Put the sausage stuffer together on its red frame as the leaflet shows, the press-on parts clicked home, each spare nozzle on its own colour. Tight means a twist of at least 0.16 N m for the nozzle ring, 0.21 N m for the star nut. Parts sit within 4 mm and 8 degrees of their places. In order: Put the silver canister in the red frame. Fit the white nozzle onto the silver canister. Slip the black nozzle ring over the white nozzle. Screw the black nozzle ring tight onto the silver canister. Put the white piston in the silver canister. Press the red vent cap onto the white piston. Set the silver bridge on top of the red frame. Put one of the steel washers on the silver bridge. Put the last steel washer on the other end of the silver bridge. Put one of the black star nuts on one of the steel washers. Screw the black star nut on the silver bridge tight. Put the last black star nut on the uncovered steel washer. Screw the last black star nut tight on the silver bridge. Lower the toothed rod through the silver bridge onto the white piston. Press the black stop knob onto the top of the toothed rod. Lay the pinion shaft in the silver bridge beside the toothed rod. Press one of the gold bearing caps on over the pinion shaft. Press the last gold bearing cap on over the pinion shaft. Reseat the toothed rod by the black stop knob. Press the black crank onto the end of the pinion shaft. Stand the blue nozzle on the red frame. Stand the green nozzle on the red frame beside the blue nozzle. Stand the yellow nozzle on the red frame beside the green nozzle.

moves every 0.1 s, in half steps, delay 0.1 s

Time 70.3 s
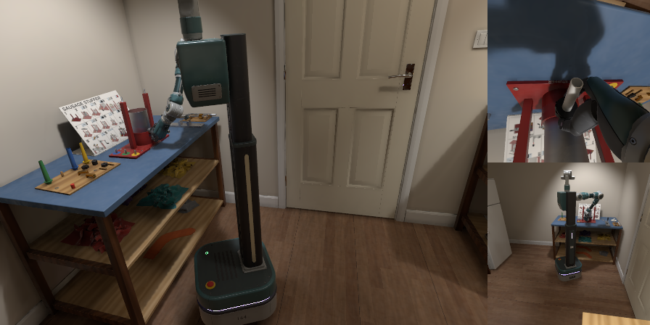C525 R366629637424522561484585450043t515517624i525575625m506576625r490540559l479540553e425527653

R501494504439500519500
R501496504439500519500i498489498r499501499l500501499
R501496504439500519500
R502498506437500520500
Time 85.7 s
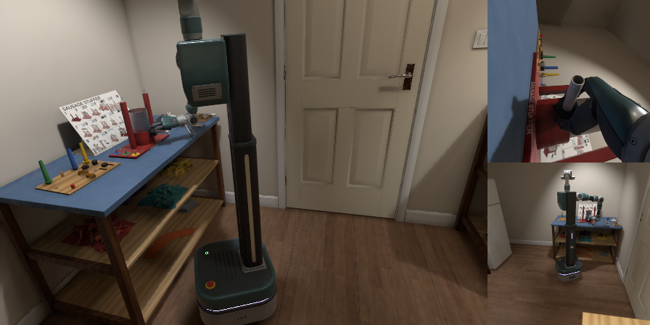C525 R365629639407537507474450417044t515517624i524576626m506577625r490543556l478542551e430541653

R501498497508500499500t501499500i500502500m500502500
R501498496527500493500t501498500i500503500m500503500
R501498496548500485500t500495500i500505500m500505500r500499502l500499501
R498496494567500479500t499496500r500499504l500499504
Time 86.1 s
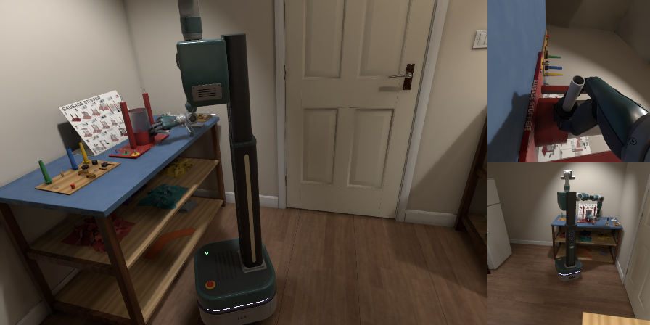C525 R365629639409539512473462412050t516514625i524578626m507579625r490543556l478542551e429538654

R498498494579500477500t499498500m500502500l500499503
R499498492585500475500r500499506l501499505
R499498492582500474500r500500504
R500498494576500476500r500501503l500500503e480460490
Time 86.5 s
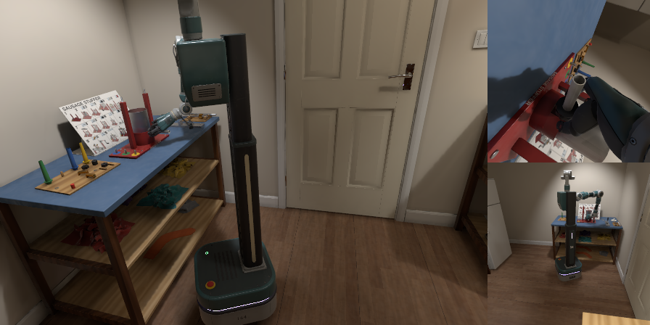C525 R364629639416541536470521407056t515511625i524582626m507582625r490541562l478540556e423522652

R502500493571500478500r500500502l500500502
R502502493567500479500l500500502e486500496
R500502494565500481500
R501504496567500479500r500499501
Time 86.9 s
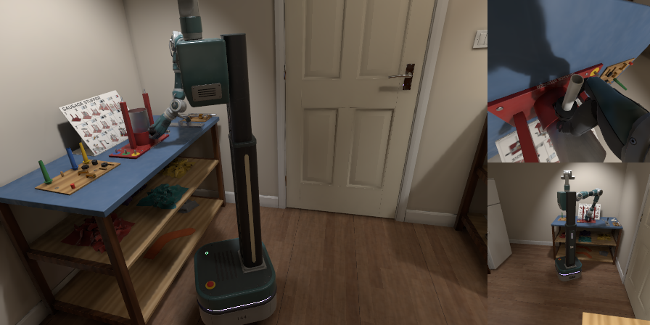C525 R364629638422531554477567430056t515511625i524582626m507582625r490541565l478540559e420517651

R501502497567500479500l501499501
R503502497567500479500r500499501
R504504499571500478500
R504504499576500476500
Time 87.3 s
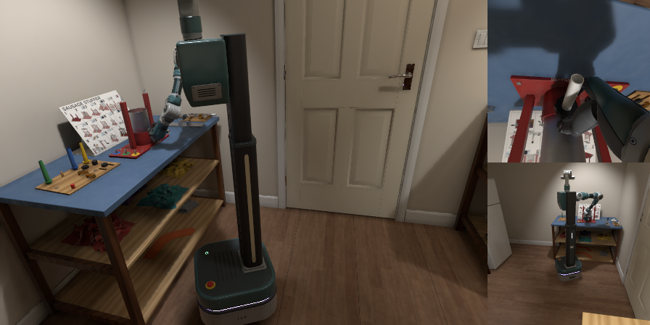C525 R364629638425513565490595469056t515511625i524582626m507582625r490540566l479539560e424529653

R504504499576500476500t500505500i499495500m500495500
R501504497567500479500
R501504496550500486500t500505500i500495500m500495500
R501502496525500494500t500504500i500495500m500495500
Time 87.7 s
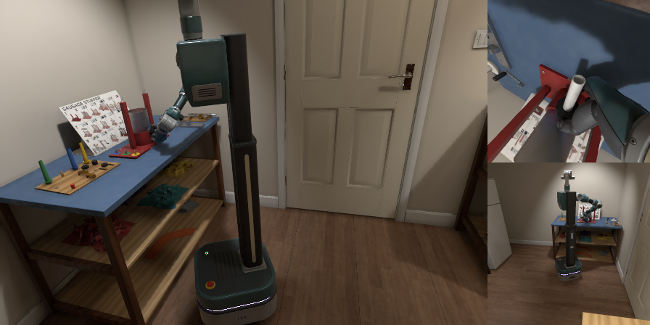C525 R365629639426492566506598519048t515515625i523577626m506578625r490540566l479539560e435558650

Rt500500499i500499500m500499500
R500498500t500508499i500496499m500497499r500500499l500501499
Rt501516498i499492499m500493498r500500497l500500497
Rt501522496i499489498m500490497l501500497
R502498499498500501500r500500497l501500497
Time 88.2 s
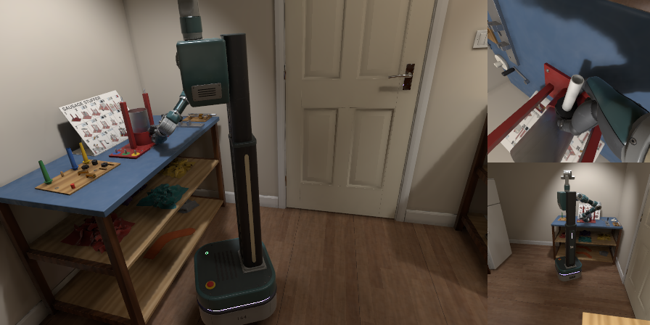C525 R365629638426488566507597525044t515517624i524576625m506577625r490540565l479539559e436563648

R502496499481500506500t501522495i499487497m499488497r500500497l501501497
R502496499458500513500i499487498
R500494500439498519500t503521496r500500497l500500498
R500492500429498522500l500500498
